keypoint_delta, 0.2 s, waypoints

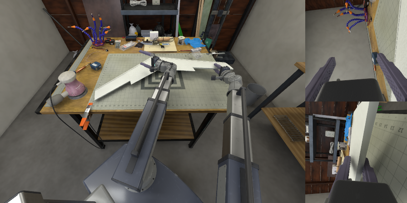R 443 519 746, -5 26 96, 9 96 -26, 21. L -76 466 774, -80 4 60, 2 100 -4, 80. Camera 598, 0 77 64, 100 0 0

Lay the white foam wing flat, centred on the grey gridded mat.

R500495496501507497498468510 L525500458489501485488501485
